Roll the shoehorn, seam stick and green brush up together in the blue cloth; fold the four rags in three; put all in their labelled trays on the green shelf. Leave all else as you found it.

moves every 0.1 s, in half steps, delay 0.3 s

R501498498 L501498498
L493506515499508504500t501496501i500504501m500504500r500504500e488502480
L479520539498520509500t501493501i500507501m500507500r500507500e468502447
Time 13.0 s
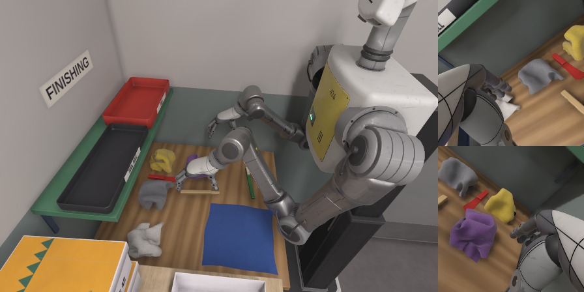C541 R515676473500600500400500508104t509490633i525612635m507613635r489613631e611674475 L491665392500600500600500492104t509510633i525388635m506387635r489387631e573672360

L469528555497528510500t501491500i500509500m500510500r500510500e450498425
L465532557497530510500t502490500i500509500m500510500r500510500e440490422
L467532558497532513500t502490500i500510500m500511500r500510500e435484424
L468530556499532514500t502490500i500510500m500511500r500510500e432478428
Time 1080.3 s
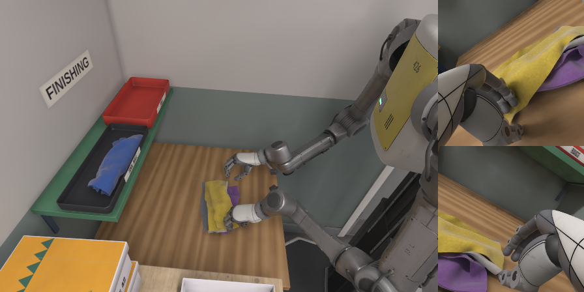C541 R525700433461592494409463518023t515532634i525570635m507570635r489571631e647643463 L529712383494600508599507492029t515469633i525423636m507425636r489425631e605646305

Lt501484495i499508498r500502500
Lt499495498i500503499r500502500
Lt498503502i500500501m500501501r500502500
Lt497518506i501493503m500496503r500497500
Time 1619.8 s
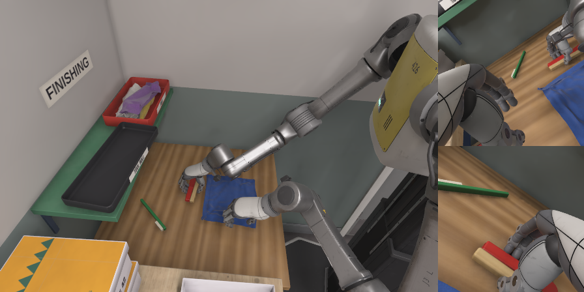C541 R481711422494600494400495509036t514523634i525575635m507575635r489574631e588631444 L527675365495599511599507486039t514477635i525422636m507422635r488421631e597637278

Rt500514498
Rt500514498
Rt500514497
Rt500514497
Rt500514497
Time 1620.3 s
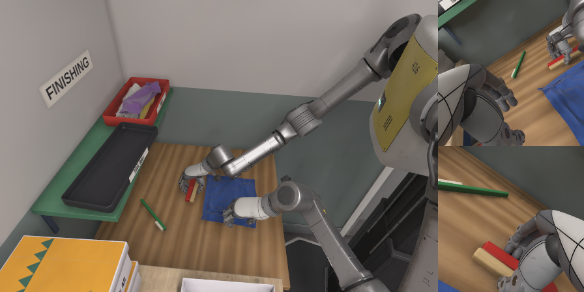C541 R481711422494600494400495509036t514523634i525575635m507575635r489574631e588631444 L527675365495599511599507486039t514477635i525422636m507422635r488421631e597637278

Rt500514497
Rt500514497
Rt500514497
Rt500514497
Rt499514497
Rt499514497
Rt499514497
Rt499514497
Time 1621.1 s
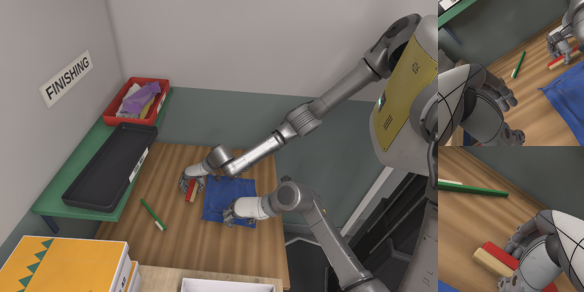C541 R481711422494600494400495509036t514523634i525575635m507575635r489574631e588631444 L527675365495599511599507486039t514477635i525422636m507422635r488421631e597637278

Rt499514497
Rt499514497
Rt499514497
Rt499514497
Rt499514497
Rt499514497
Rt499514497
Rt499514497
Rt499514497
Rt499514497
Rt499514497
Rt499514497
Rt498514497
Rt498514497
Rt498514497
Rt498514497
Rt498514497
Rt498514497
Rt498514497
Rt498514497
Rt498514497
Rt498514497
Rt498514497i500493499
Rt498514497
Rt497511498i500494499r500498500
Rt498513497i499493498
Rt498514497i499492498r500498499
Rt498514497r500497499
Rt498514497
Rt498514497r500498499
Rt497514497
Rt497514497
Rt497514497r500499500
Rt497514497
Rt497514497
Rt497514497r500498500
Rt497514497
Rt497514497
Rt497514497r500497499
Rt497514497
Rt497514497
Rt497514497m499496499r500498500
Rt497514497
Rt497514497
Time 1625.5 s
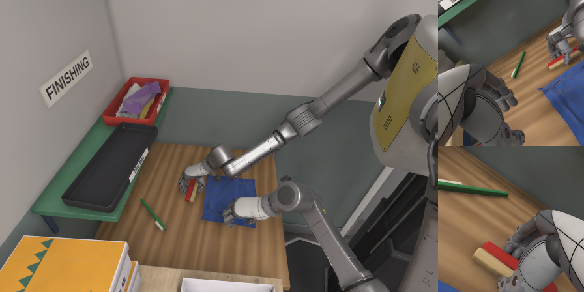C541 R481711422494600494400495509036t514523634i525575635m507575635r489574631e588631444 L527675365495599511599507486039t514477635i525422636m507422635r488421631e597637278

Rt497514497r500497499
Rt497514497
Rt497514497
Rt496514497
Rt496514497r501498499
Rt496514497
Rt496514497
Rt496514497r500499500
Rt496514497
Rt496514497m500497499
Rt496514497r500498499
Rt496514497
Rt496514497
Rt496514497r500499500
Rt496514497
Rt496514497
Rt496514497
Rt496514497
Rt495514497
Rt495514497
Rt495514497
Rt495514497
Rt495514497
Rt495514497
Rt495514497
Rt495514497
Rt495514497
Rt495514497
Rt495514497
Rt495514497
Rt495514497
Rt495514497
Rt495514497
Rt495514497
Rt495514497
Rt494514497m501497499
Rt494514497
Rt494514497
Rt494514497i499493499
Rt494514497
Rt494514497
Rt494514497
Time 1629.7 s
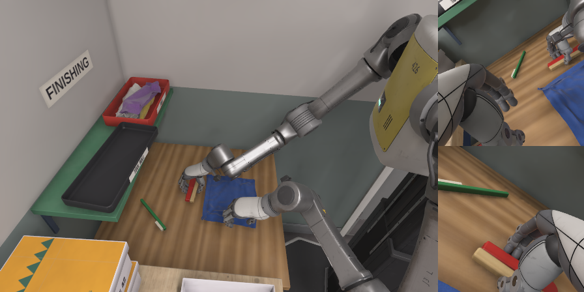C541 R481711422494600494401495509036t514523634i525575635m507575635r489574631e588631444 L527675365495599511599507486039t514477635i525422636m507422635r488421631e597637278

Rt494514497
Rt494514497
Rt494514497
Rt494514497
Rt494514497
R503494500t494514497e498496509
R504490501t494514497m499497499e499498512
R504486501t494513497
R504486501t494514497i500492498m499495499
R503488500t494513497i500492498m500494499r500499500
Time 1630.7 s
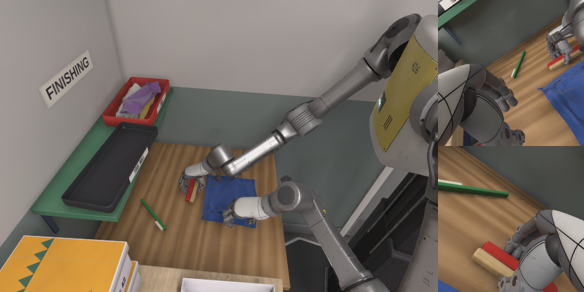C541 R481711422494600494401495509036t514523634i525575636m507575635r489574631e588631445 L527675365495599511599507486039t514477635i525422636m507422635r488421631e597637278

R503490500t494510498i500494499
Rt496505499i500499500
Rt496503500m500495499
Rt496502500
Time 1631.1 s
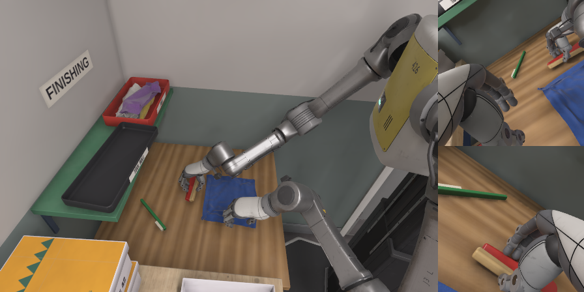C541 R481708422494600494400495509029t515527633i525570635m507575635r489573631e589631447 L527675365495599511599507486039t514477635i525422636m507422635r488421631e597637278

Rt496504499i500499500m500496499
Rt500505499i499497499
Rt500506499i499496500m500497500
Rt500506499m499496499
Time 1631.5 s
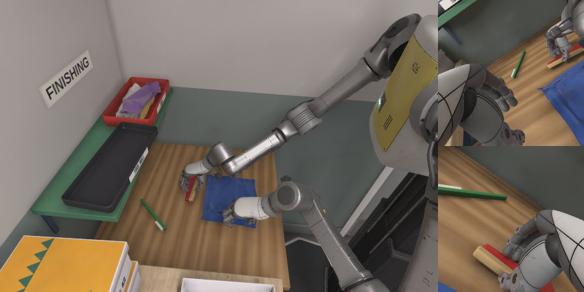C541 R482708422494600494400495509027t515528634i525570635m507572635r489573631e590631447 L527675365495599511599507486039t514477635i525422636m507422635r488421631e597637278

Rt500505499i500499500
Rt499497502i501505501m500502501r499499500
Rt499495502i501506501m500504501r499500500
R500492503501500508500t499495501r500501500
